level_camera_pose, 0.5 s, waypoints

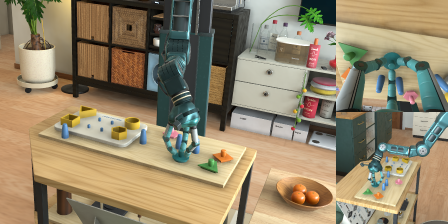R 83 601 1171, 0 100 -1, -70 1 71, 28, tips 0 -23 153, 19 11 152, -19 11 152. Base. Camera 647, 3 38 93, 100 -7 0
R521650543500600499430501571028t500500500i500500500m500500500 B500500500

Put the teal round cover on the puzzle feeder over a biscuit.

R521652543500600500430500571022t500506500i496498500m504498500
